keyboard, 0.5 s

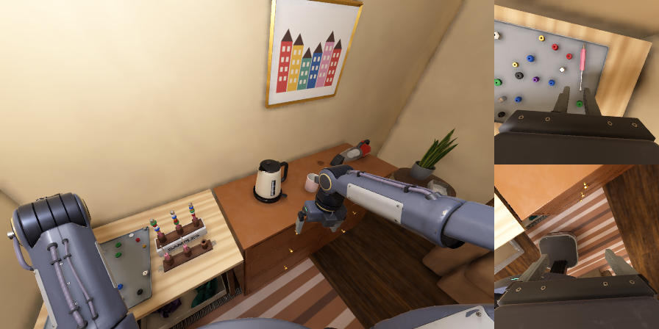R 233 504 318, 1 100 0, 100 -1 5, 110. L -653 652 334, -10 99 -7, -56 0 83, 26. Base. Camera 1567, 0 60 80, 100 0 0

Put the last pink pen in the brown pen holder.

L> a36 f59 s9 k9 q1 j14
